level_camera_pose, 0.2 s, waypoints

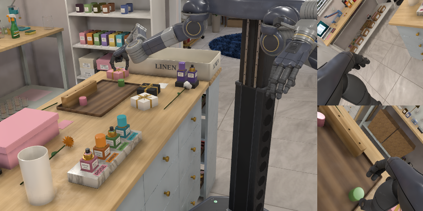R -238 618 1943, -2 100 0, -100 -2 1, 49, tips 15 15 124, 24 79 126, 6 79 126, -10 40 66, -21 39 59. L 349 386 974, 0 100 0, 75 0 66, 96, tips 15 12 123, 21 -106 124, 4 -106 125, -13 -107 122, -28 -104 102. Base. Camera 737, -1 40 91, 100 3 0
R440654736498600500400498501049t500500500i500500500m500500500r500500500l500500500 L587597493500600500575500566096t500500500i500500500m500500500r500500500l500500500 B500500500

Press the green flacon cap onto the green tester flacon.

R440664739498600501400498503049i500501500l499500500
